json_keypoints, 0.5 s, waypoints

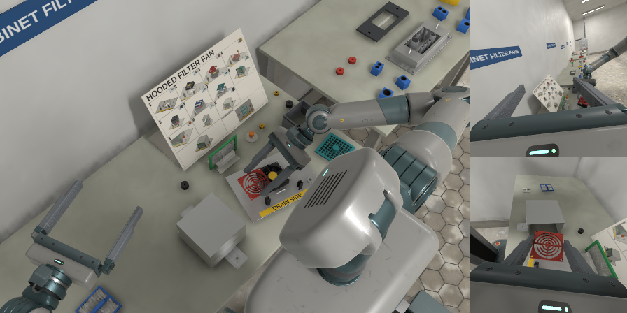R 407 -232 144, 19 74 -64, 97 -25 0, 79. L 478 153 479, 37 -93 -7, -93 -36 -9, 128. Camera 16 247 1273, 37 -37 -85, -72 -70 -1
{"right": {"points": [383.7, -321.5, 220.8, 358.9, -219.7, 144.2, 454.5, -244.7, 143.8]}, "left": {"points": [433.8, 264.4, 487.0, 409.3, 126.5, 471.5, 546.7, 179.9, 485.5]}}

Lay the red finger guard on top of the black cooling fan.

{"right": {"points": [393.3, -422.4, 150.8, 376.6, -321.1, 73.5, 464.3, -348.3, 73.6]}, "left": {"points": [433.9, 263.9, 486.9, 409.7, 125.9, 471.5, 546.9, 179.5, 485.4]}}
